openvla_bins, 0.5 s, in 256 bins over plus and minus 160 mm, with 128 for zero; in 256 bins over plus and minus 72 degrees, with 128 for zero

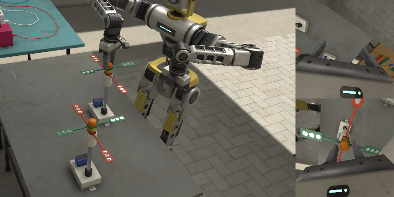R -172 -154 1613, -15 79 59, -47 47 -75, 42. L 95 -7 1484, -15 79 59, 72 49 -48, 110. Base. Camera 1177, 15 -79 -59

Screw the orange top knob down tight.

128 128 128 143 46 67 98 128 128 128 128 128 128 255 128 128 128
